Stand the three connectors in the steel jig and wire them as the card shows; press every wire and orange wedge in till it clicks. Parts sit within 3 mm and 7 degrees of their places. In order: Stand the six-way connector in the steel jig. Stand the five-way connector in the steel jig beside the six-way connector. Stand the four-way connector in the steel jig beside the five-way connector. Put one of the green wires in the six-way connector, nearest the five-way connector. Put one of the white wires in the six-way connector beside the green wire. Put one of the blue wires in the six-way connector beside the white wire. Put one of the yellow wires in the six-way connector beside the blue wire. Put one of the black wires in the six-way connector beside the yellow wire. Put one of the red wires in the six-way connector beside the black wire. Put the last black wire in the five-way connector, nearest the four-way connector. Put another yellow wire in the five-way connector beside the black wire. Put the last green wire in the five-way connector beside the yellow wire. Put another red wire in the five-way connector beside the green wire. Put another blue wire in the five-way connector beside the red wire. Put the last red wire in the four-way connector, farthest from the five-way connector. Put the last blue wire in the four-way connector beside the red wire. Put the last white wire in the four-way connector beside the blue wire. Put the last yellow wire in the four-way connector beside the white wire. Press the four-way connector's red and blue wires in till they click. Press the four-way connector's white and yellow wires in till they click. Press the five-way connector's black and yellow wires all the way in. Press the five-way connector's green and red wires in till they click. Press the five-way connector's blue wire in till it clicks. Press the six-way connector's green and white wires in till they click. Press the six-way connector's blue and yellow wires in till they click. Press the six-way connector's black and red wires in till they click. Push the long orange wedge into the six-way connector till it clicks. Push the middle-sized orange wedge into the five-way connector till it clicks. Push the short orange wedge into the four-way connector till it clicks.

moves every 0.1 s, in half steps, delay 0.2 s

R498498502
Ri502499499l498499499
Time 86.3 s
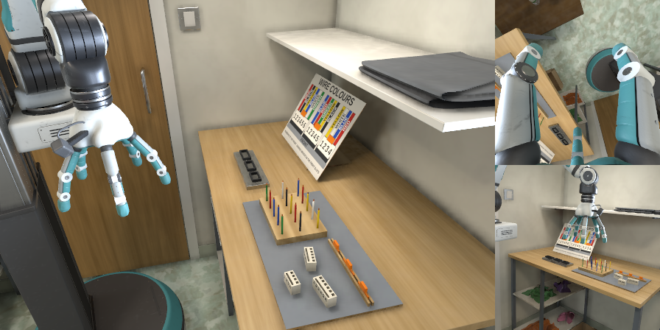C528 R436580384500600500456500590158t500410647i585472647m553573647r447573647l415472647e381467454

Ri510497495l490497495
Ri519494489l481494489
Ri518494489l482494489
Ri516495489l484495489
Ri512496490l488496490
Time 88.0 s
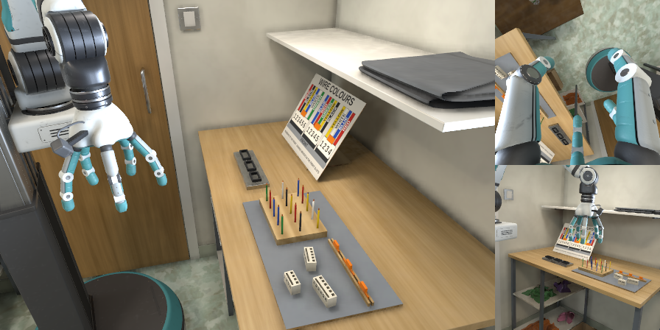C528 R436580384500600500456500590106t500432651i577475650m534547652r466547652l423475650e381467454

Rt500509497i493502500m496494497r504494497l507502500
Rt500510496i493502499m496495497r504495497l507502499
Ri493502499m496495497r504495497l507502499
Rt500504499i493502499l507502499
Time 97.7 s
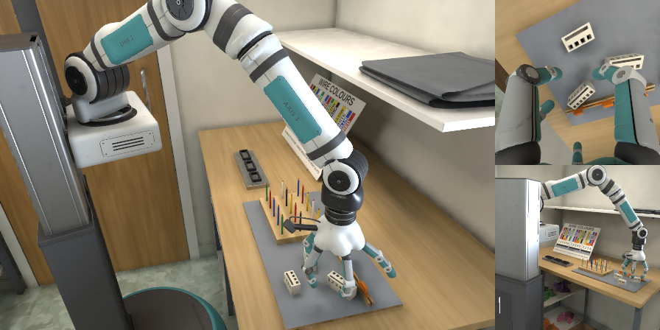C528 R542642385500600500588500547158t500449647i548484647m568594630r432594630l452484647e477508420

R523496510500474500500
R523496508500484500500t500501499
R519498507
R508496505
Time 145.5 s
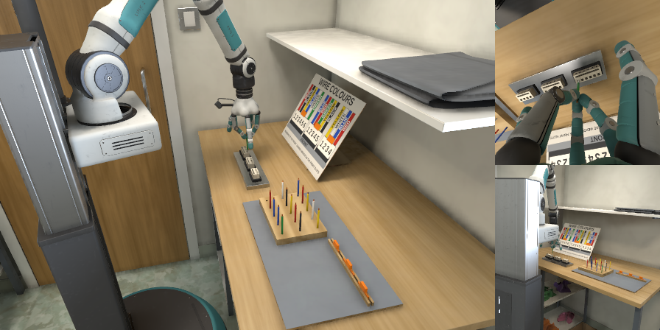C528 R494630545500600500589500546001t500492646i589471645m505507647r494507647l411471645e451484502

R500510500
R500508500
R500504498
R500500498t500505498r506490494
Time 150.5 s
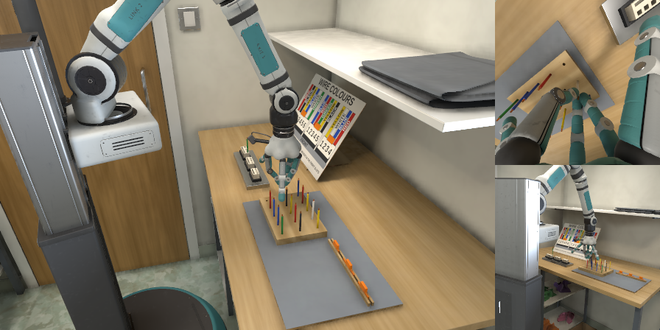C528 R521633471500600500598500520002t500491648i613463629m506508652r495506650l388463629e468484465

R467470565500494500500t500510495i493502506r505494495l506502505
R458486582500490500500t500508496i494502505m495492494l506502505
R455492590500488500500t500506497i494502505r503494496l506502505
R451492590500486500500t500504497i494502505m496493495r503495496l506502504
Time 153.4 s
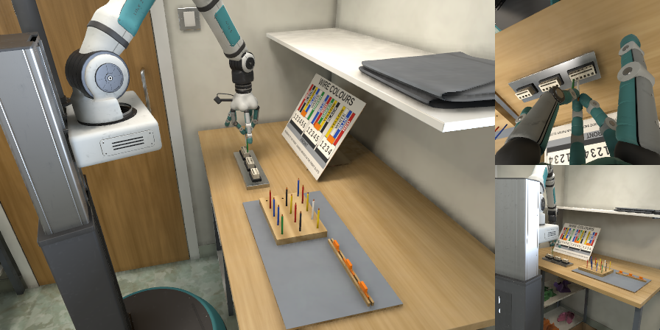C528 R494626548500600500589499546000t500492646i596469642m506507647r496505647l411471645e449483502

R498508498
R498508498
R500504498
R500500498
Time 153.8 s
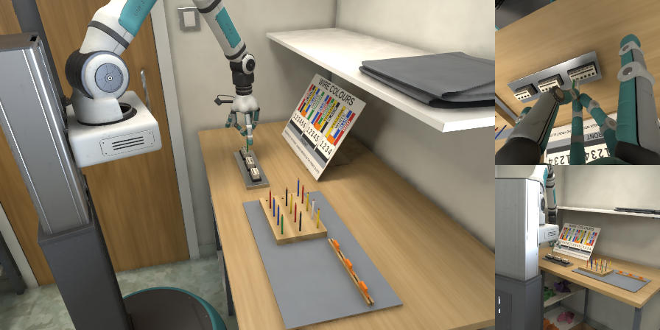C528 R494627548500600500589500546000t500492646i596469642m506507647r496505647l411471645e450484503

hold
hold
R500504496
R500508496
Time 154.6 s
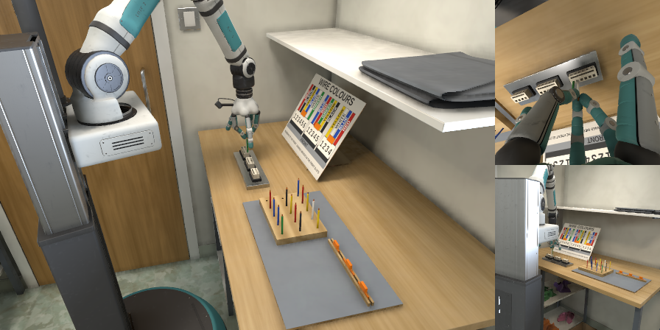C528 R494630548501600500589499546000t500492646i596469642m506507647r496505647l411471645e451485504

hold
hold
hold
R498500496t500504498m497495497r501497498
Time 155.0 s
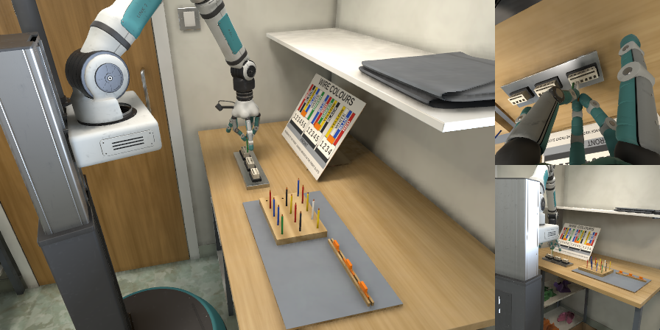C528 R494632548500600500589500546000t500492646i596469642m506507647r496505647l411471645e452487505

Rt500500501m500500501r500499500
Rt500499500m500501500r500501500
R500496498m501500500r499501500
R500484498t500499499m501500499
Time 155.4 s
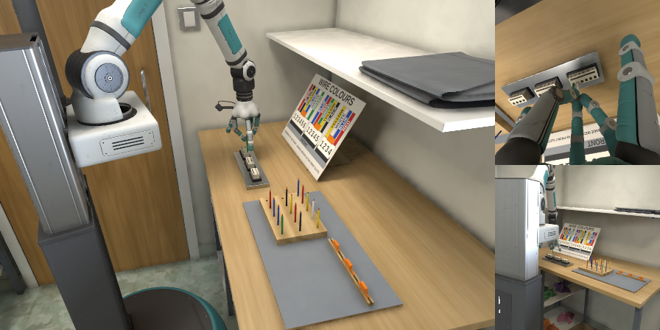C528 R494632548501600500589499546002t500491647i596469642m507508648r495506647l411471645e452487505

R502466496t500499499i501500499m501501499r499501499l498499499
R507442483500502500500t500495500i503499498m503504499r497505500l496499498
R515430465500504500500t500491500i509497493m504507499r494508500l486495493
R531448437500506500500i511497492r494508500l486495492
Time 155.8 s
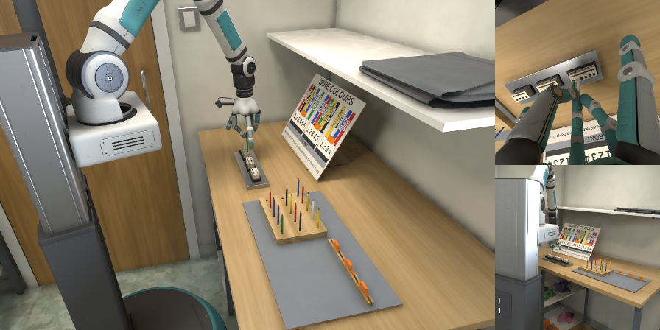C528 R495628547501600500589499546004t500489646i596469642m507509647r494507647l411471644e451485503

R543480414500508500500t500495500i510497492r496506500l484495489
R551500404498512502500i509497493l489497492
R552506400498514500500i506498494l491497493
R550508400500514500500
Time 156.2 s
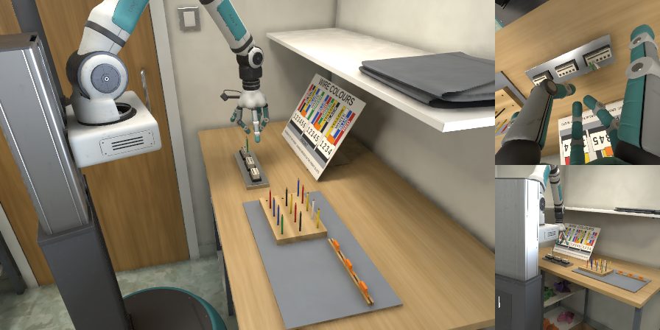C528 R502619533500600500591499542021t500481646i607465634m511515646r489514647l395466635e450478494

R550506400500514500500l498499498
R550506400500514498500i502499498
R552508400498514498500i502499498
R550508400498514500500l498499498
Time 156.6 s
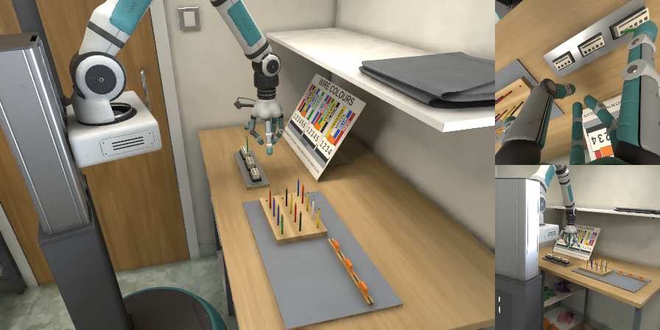C528 R513621512500600501595500532022t500481646i609465633m511515646r489515647l388464630e456478484

R550508400500512500500i504499496
R550508400500510498500i504499496
R551506404498506498500l499500499
R544508416
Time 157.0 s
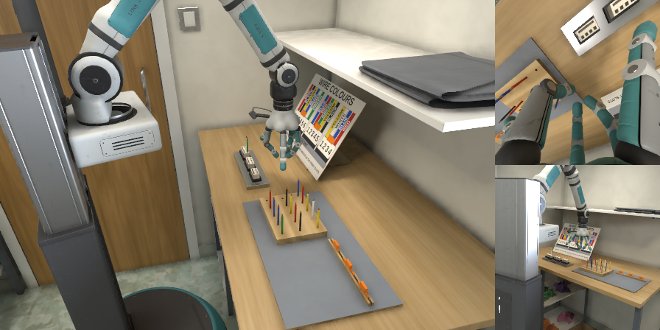C528 R524623491500600501597500523022t500481646i609465633m511515646r489515647l387463629e463480475

R533516433
R517532461
R507548485
R500546498
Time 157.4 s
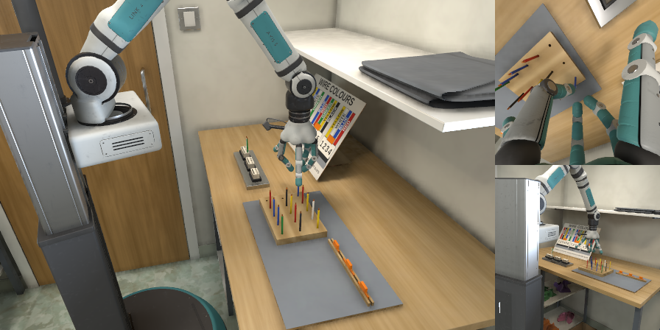C528 R533626474500600500598500521022t500481646i609465633m511515646r489515647l387463629e468484467

R498532500
R498514498
R498504498
hold
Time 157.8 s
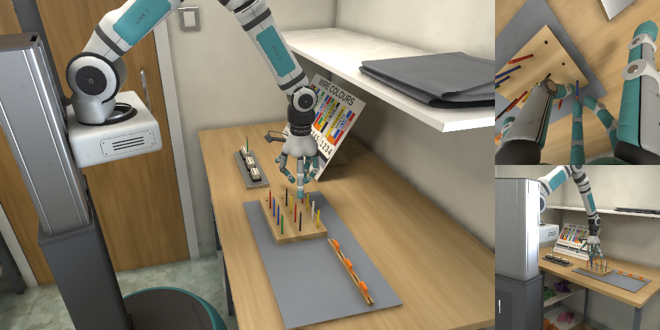C528 R534635474500600500598500521022t500481646i609465633m511515646r489515647l387463629e474490467

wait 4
R498498500
hold
R498498500
hold
hold
R498500498502502500500t500502501m498498501r502497500
R498502500t500504501m497497501r503496500
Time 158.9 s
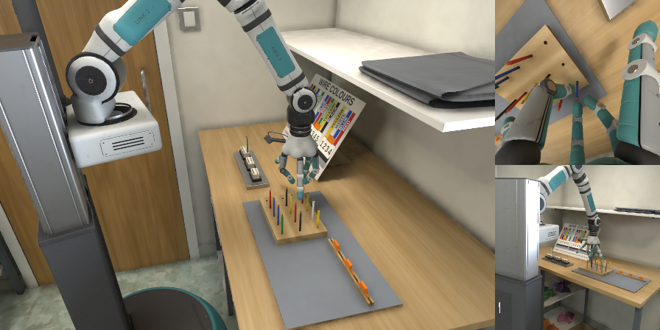C528 R534635474500600500598500521022t500481646i609465633m511515646r489515647l387463629e474490467

Rt500504500m497496500r503496500
Rt500506500m496495500r503495500
Rt500506500m496495500r503495500
Rt500505500m497495500r504495500
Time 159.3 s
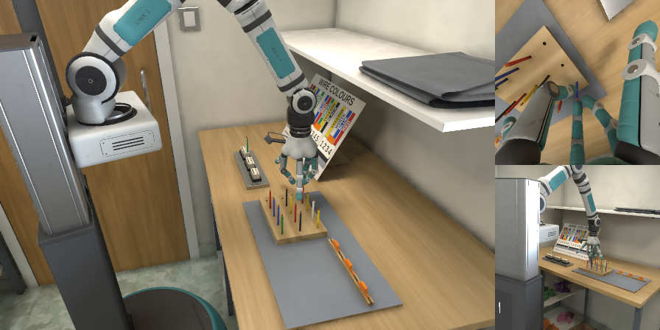C528 R534636474500600500598500520016t500484647i609465633m509513647r491513647l387463629e474490467

Rt500506499m496495499r504495499
R498496498t500506499m495493501r505494501
R498484498t500504500
R498468500t500503498i503499497m497497497r503496497l501500501
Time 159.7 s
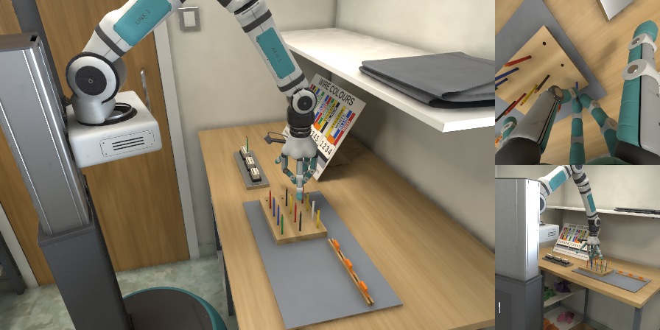C528 R534636474500600500598500520005t500490647i609465633m507508648r493508648l387463629e474490467

R492448507t500506495i500500499m496494492r505493492l505502504
R483436519500498500500i497501503m496496493r504494493l506502505
R467450545500496500500i495501504m497497495r504495495l506502505
R453474568500494500500i496501503l506502505
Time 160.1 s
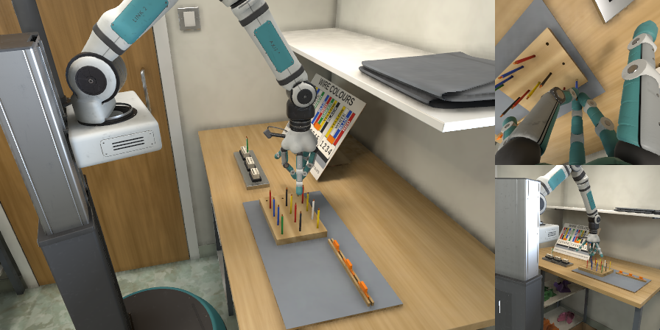C528 R533630475500600500598499520001t500491647i608465633m505505648r494506648l388464630e471486466

R442490581500490502500t500505497i496501503l506502505
R439492585500488502500i496501503l506502505
R437492589500488500500i496501503m496495497r504494496l506502504
R437492589500486500500i498501502r504493495l506502504
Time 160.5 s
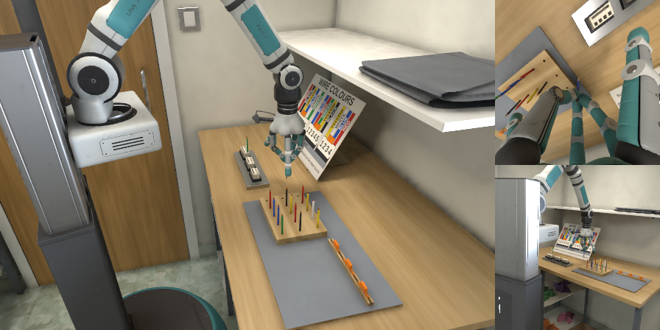C528 R524623488500600500597500525001t500492646i603466638m506506646r494507647l396466636e463480472

R437492587502484500500t500506497l505502503
R437492587502486502500t500507496m495494496r504492495l506502503
R439492587502486502500
R439492587500488500500l505501503
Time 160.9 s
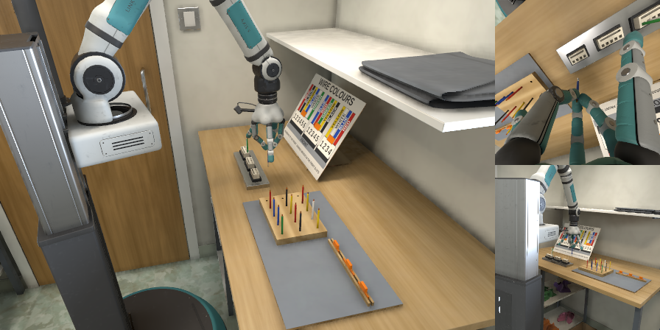C528 R511621507501600500594500535001t500492646i599468640m505506647r494507647l402468641e455477481

R439492587500488500500r505492495l505501502
R439492587502490502500
R445494585502494502500
R454500582
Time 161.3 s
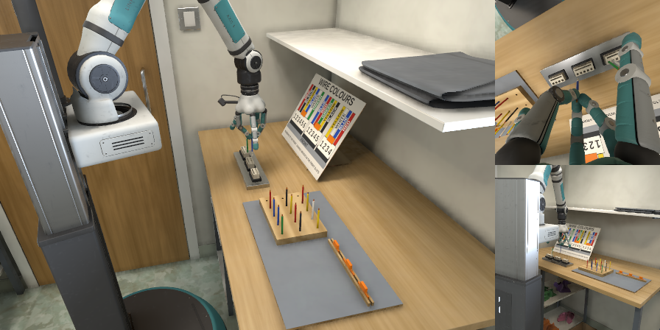C528 R498620527501600499590500543001t500492646i598468641m505506647r494506647l408470644e448476490

R482514576
R509526565t500506497m496496497
R520526545t500505497r504493495
R516516525t500504498m497497498r503494496
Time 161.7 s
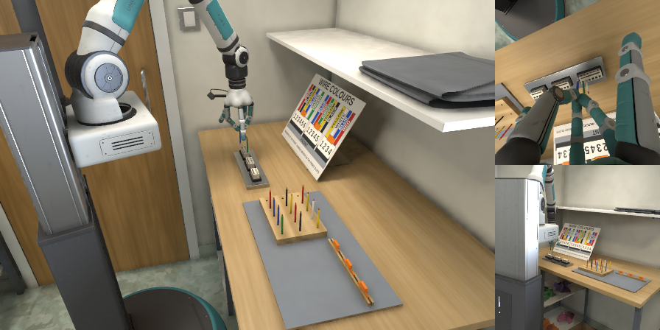C528 R489621545500600499589500546001t500492646i598468641m505506647r494506647l411471645e445478499

R507506509
Rl499500500
Rt500505497
hold
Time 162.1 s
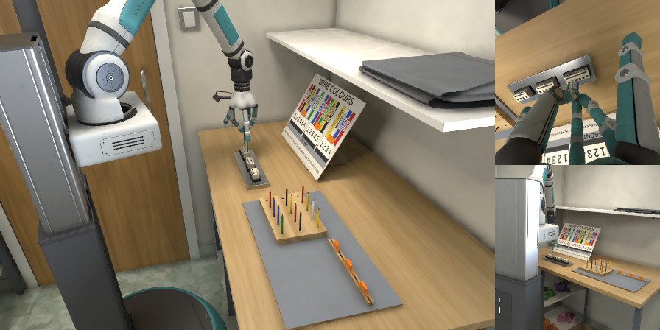C528 R492625552500600500589500546001t500491646i598468641m505506647r494506647l411471645e448483504

hold
hold
hold
R500496496
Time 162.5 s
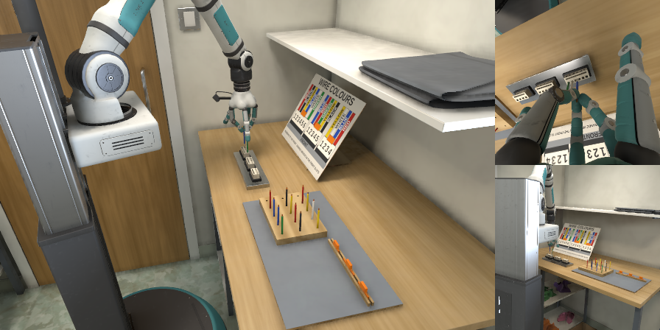C528 R492625552500600500589500546001t500491646i598468641m505506647r494506647l410471645e448483504

hold
R500498496
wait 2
R504500496
R506502494
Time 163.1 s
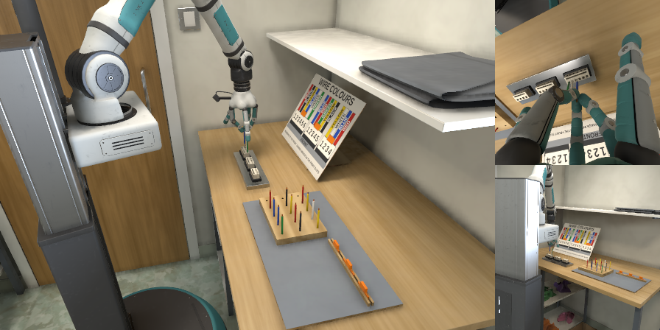C528 R492625552500600500589500546001t500491646i598468641m505506647r494506647l410471645e448483504

R507502491
R507502491
R504504494
R500506498
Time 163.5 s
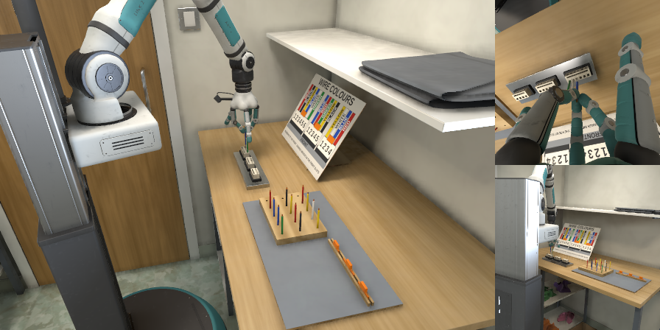C528 R493626551500600500589500546001t500491646i598468641m505506647r494506647l410471645e449484504

R500506498
R500506498
R500506496
R500506498
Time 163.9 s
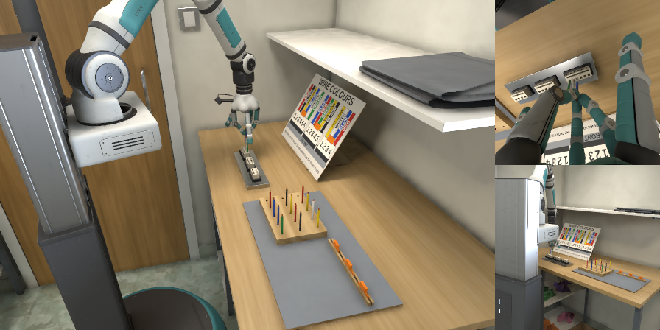C528 R494627551500600500589500546001t500491646i598468641m505506647r494506647l410471645e450485504

R498508498
R498508498
R498510498
R498512498
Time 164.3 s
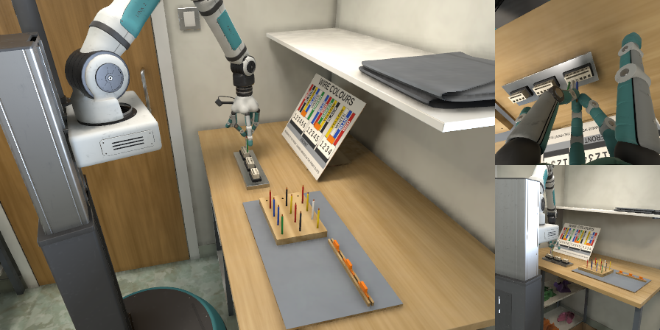C528 R494629551500600500589500546001t500491646i598468641m505506647r494506647l410471645e451486505

R498510498
R498508498
hold
hold
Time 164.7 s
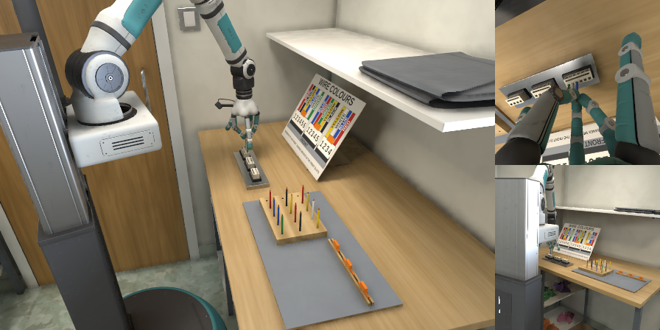C528 R494632551500600500589500546001t500491646i598468641m505506647r494506647l410471645e452487506

hold
R500500496t500502499i501500499m499498499r502497498
Rt500501500i501500500m500499500r500499500
R500500498t500499500m500501500r500501500
R500498498m500501500r499501500
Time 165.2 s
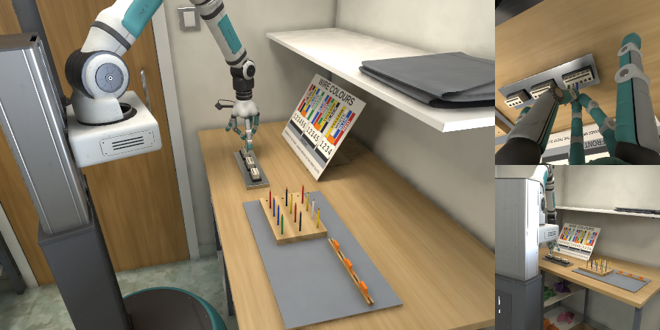C528 R493633551500600500589500546001t500491646i597468642m505506647r494507647l410471645e452488506

R498486498t500499499m501501499
R500468496t500499500i499500501m501502500r499501500
R503440488t500495500i500500501m503504500r497504500l499500499
R506422473t500491500i507497495m505508500r496507499l488496493
